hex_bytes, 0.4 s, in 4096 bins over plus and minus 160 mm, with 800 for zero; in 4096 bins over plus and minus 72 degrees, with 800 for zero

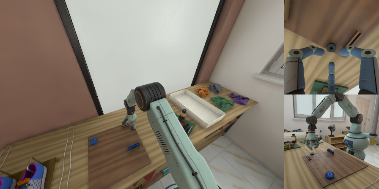R -90 711 533, 0 100 -1, -44 1 90, 41, tips 0 -28 133, 25 14 133, -25 14 133. Base. Camera 780, 0 58 81, 100 0 0

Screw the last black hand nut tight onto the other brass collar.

7F4803926800800800B50800800800800800800800800800800800800
